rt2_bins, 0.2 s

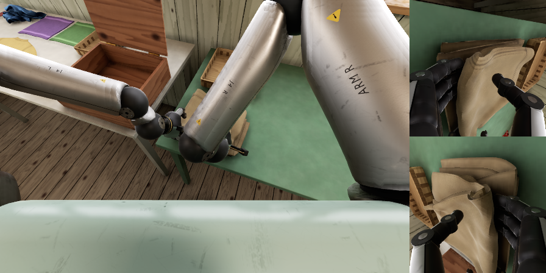R 424 -71 74, 56 -22 -80, -75 28 -60, 45, tips 0 -32 145, 23 31 146, 0 31 146, -23 31 146. L 489 97 76, 56 -22 -79, 74 -29 61, 45, tips 0 32 145, 23 -30 146, 0 -31 146, -23 -31 146. Base. Head 0 60. Camera 121 2 619, 49 0 -87, 0 -100 0

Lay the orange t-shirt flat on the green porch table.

0 128 127 128 128 128 128 163 128 128 128 128 128 128 128 128 128 128 128 128 128 126 128 128 128 128 164 128 128 128 128 128 128 128 128 128 128 128 128 128 128 128 128 128
